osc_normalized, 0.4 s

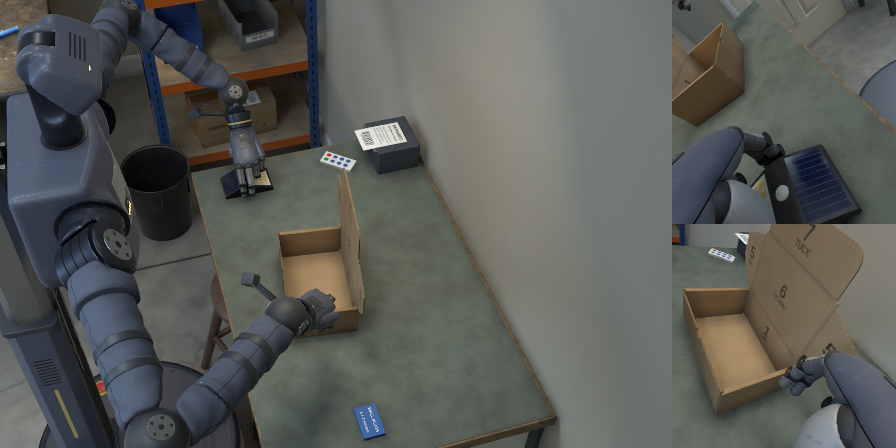R 411 -235 159, -14 21 -97, 82 57 1, 78, tips 15 0 125, 23 93 125, 7 93 126, -10 40 66, -22 39 60. L 387 327 18, 0 -1 -100, -4 100 -1, 70, tips 15 -4 125, 24 -89 125, 6 -91 125, -10 -41 66, -22 -39 60. Base. Camera 221 -1229 1543, 17 66 -74, 97 -25 0

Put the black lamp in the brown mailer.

[0.000, 0.000, 0.000, 0.000, 0.000, 0.000, -0.63, 0.000, 0.000, 0.000, 0.000, 0.000, 0.000, 0.000, 0.000, 0.000, 0.000, 0.000, 0.000, 0.000, 0.000, 0.000, 0.000, 0.000, 0.000, 0.000, 0.000, 0.000, -0.07, 0.006, -0.084, -0.002, -0.005, 0.015, 0.000, 0.000, 0.011, -0.005, 0.000, 0.000, -0.016, 0.005, -0.006, -0.013, 0.000, 0.000, 0.000]
